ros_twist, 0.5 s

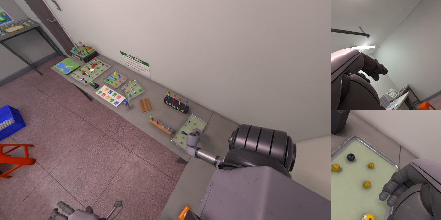R 155 -419 72, 0 -1 -100, -17 -99 0, 30, tips 15 25 124, 23 70 125, 5 69 125, -11 40 66, -27 38 59. L 443 257 383, 75 26 -61, -59 -17 -79, 96, tips 15 12 123, 26 -105 124, 5 -106 125, -16 -106 122, -40 -102 103. Base. Camera 197 -56 983, 28 -42 -87, -83 -55 0

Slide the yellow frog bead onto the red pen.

right_twist: {linear: {x: -0.002, y: -0.001, z: -0.015}, angular: {x: 0.01, y: 0.00, z: 0.00}}
right_gripper: {position: 0.030}
right_thumb: {thumb_x: 0.000, thumb_y: 0.000, thumb_z: 0.000}
right_index: {index_x: 0.000, index_y: 0.000, index_z: 0.000}
right_middle: {middle_x: 0.000, middle_y: 0.000, middle_z: 0.000}
right_ring: {ring_x: 0.000, ring_y: 0.000, ring_z: 0.000}
right_little: {little_x: 0.000, little_y: 0.000, little_z: 0.000}
left_twist: {linear: {x: 0.000, y: 0.000, z: 0.000}, angular: {x: 0.00, y: 0.00, z: 0.00}}
left_gripper: {position: 0.096}
left_thumb: {thumb_x: 0.000, thumb_y: 0.000, thumb_z: 0.000}
left_index: {index_x: 0.000, index_y: 0.000, index_z: 0.000}
left_middle: {middle_x: 0.000, middle_y: 0.000, middle_z: 0.000}
left_ring: {ring_x: 0.000, ring_y: 0.000, ring_z: 0.000}
left_little: {little_x: 0.000, little_y: 0.000, little_z: 0.000}
cmd_vel: {linear: {x: 0.000, y: 0.000}, angular: {z: 0.000}}
